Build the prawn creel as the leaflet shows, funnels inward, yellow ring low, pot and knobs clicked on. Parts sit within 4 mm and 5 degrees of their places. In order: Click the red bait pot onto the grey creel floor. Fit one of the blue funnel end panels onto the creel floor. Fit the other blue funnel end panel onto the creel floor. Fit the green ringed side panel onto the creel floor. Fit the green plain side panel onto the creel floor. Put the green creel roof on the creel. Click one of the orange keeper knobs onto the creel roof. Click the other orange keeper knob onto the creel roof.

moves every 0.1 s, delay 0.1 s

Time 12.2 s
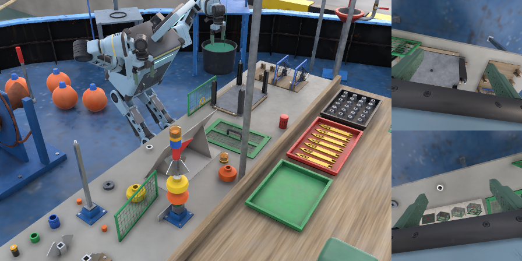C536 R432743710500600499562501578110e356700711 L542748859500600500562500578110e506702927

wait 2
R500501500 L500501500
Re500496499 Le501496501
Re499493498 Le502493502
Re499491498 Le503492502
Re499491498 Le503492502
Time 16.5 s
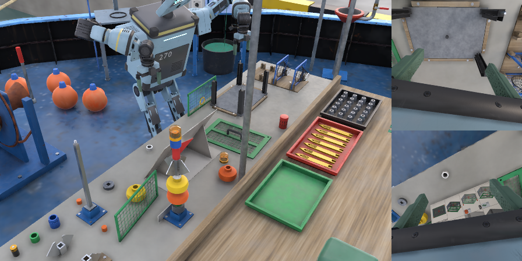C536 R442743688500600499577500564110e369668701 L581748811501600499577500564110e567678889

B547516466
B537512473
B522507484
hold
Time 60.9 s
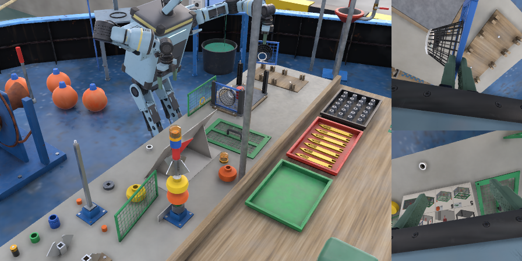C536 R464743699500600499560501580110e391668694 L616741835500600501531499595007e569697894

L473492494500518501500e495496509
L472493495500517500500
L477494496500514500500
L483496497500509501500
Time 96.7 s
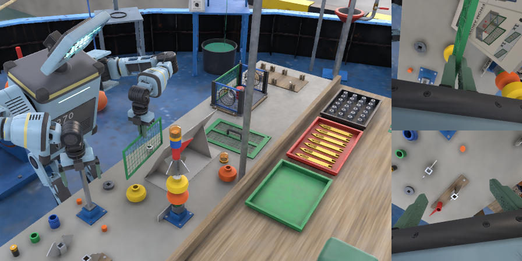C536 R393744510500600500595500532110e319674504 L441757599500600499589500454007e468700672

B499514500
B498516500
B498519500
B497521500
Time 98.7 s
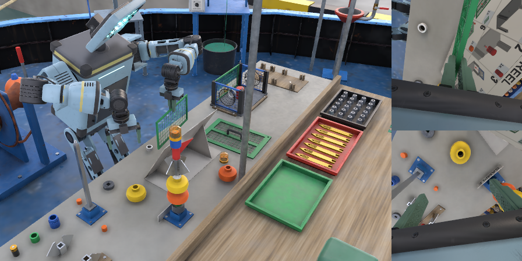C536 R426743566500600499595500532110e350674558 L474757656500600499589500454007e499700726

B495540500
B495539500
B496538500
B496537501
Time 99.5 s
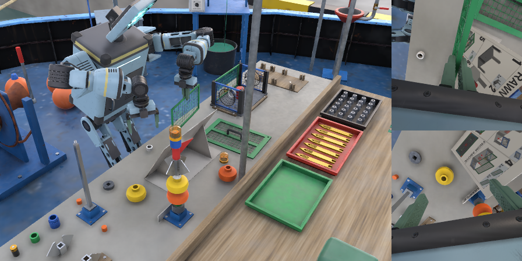C536 R443743595500600499595500533110e367674587 L490757684500600499589500454007e516700755

B497530500
B497528500
B497527500
B497525500
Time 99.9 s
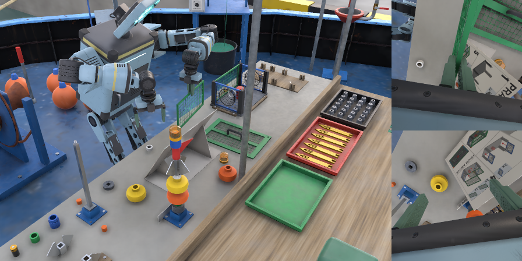C536 R449744606500600499595500533110e374674598 L497757695500600499589500454007e523700767

B497522500
B498519500
B498517500
B498514500
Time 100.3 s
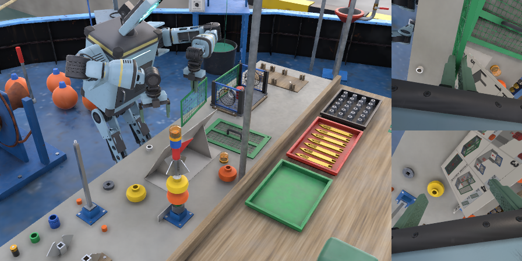C536 R454743614500600499595500533110e379674607 L501757704500600499589500454007e528700775

B499512500
B499509500
B499506500
B500504500
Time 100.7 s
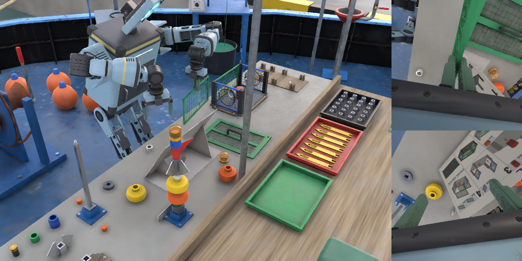C536 R456743618500600499595500533110e381674612 L504757707500600499589500454007e530700780

B500503500
B500507500
B500514500
B501523499
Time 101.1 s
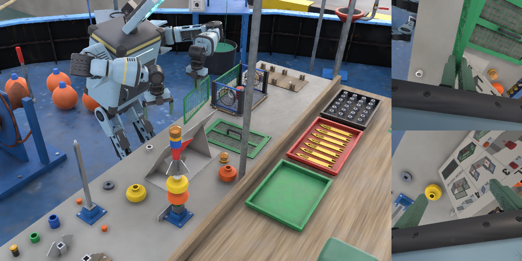C536 R457744620501600500595500532110e383674613 L505757709500600499589500454007e531700782

B501528499
B501530499
B501527500
R499500499 B501522500
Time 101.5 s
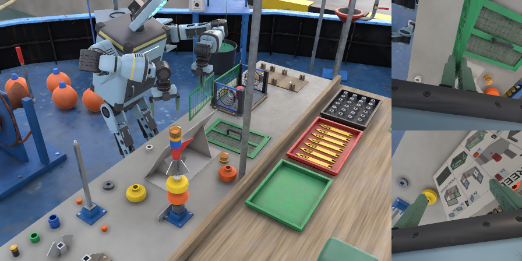C536 R465743630500600499595500532110e389674622 L513757719500600499589500454007e538700790

B500515500
hold
hold
hold
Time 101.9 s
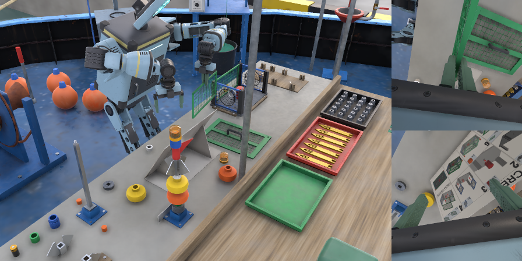C536 R469743634500600499595500532110e394674627 L516757723499600499589500454007e543700795

hold
hold
hold
hold
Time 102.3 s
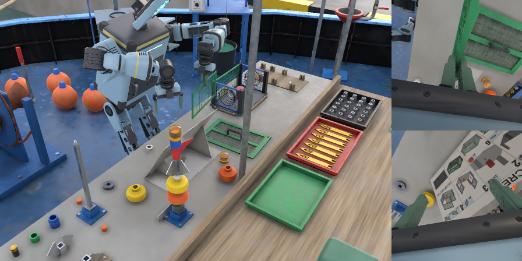C536 R468743633500600499595500532110e393674627 L516757722500600499589500454007e542700795

hold
L502487501
L506475504
L517469512500501500500
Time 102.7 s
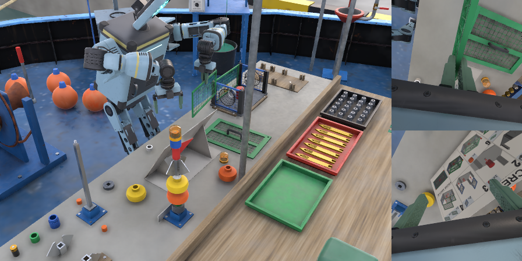C536 R468744633500600499595500532110e393674627 L516753723500600499589500453007e542699795

L527469521
L535472528500502500500
L540475530500502500500e496493535
L542477531501502500500
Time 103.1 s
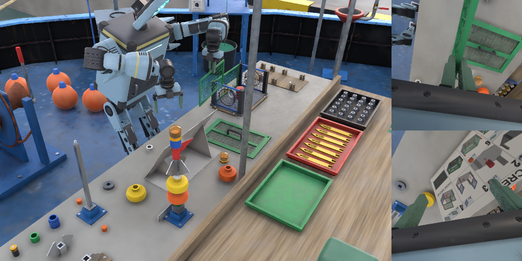C536 R468743633500600499595500532110e393674627 L529741732499600499587500451007e542695806

L542477531501502499500
L542480531500502499500
L543482532500502499500
L543485533501503500500
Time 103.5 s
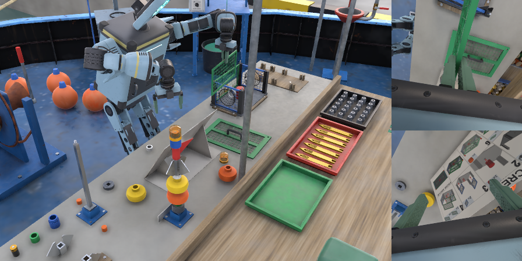C536 R468744633500600500595500532110e393674627 L547731745500600499586500449007e540694819

L544489533501503500500e495498516
L545493533500502499500
L545497534500502499500
L545501534501502500500
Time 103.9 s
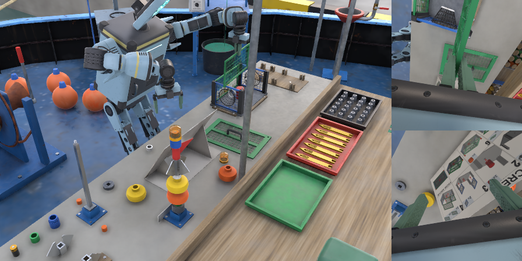C536 R468743633500600499595500532110e393674627 L567727760500600500584500445007e538695827

L545504533501503500500
L545505533500503499500
L544507532500502499500e499500501
L541510529500502499500
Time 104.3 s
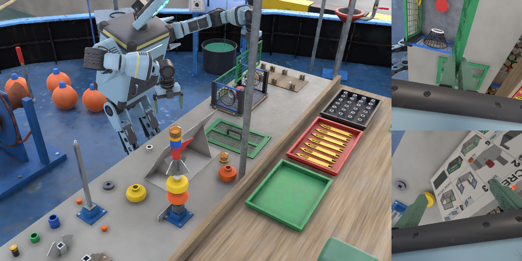C536 R468743633500600499595500532110e393674627 L584729773499600500582500442007e538697829

L535514525501502499500
L522520515
L510522506
L503514501
